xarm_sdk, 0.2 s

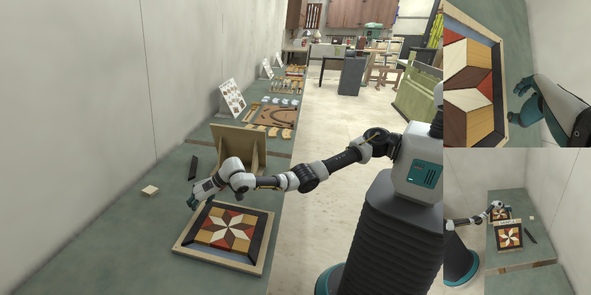R 609 -649 74, -17 -43 -89, 93 -36 0, 44, tips 15 17 124, 24 76 125, 6 77 126, -10 40 66, -21 39 60. Base. Camera 1211 -27 745, -69 -59 -43, -65 76 1
arm.set_servo_cartesian([609.1, -649.0, 73.9, -179.7, 27.4, 69.1])
arm.set_gripper_position(392)
arm.move_thumb(14.9, 17.1, 124.5)
arm.move_index(24.0, 76.2, 125.3)
arm.move_middle(6.0, 76.5, 125.5)
arm.move_ring(-9.7, 40.0, 66.0)
arm.move_little(-21.3, 39.0, 59.8)
base.move(0.0, 0.0, 0.0)

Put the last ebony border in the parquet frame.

arm.set_servo_cartesian([607.7, -648.6, 75.0, -179.7, 27.4, 69.1])
arm.set_gripper_position(394)
arm.move_thumb(14.8, 16.8, 124.4)
arm.move_middle(5.9, 77.0, 125.6)
arm.move_ring(-9.8, 40.0, 66.2)
arm.move_little(-21.1, 38.7, 59.8)
base.move(4.5, -1.1, -0.8)
